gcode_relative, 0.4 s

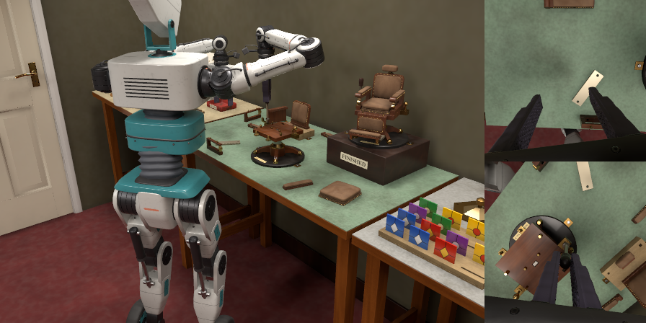R 361 -307 229, 0 0 -100, 100 -2 0, 17. L 452 -78 177, 0 0 -100, -42 -91 0, 76. Base. Camera -1421 -805 753, 87 30 -40, 31 -95 -4

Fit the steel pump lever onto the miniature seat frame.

T1 G91 G1 X0.0 Y-0.4 Z-9.8 A0.0 B0.0 C0.0 S0.1
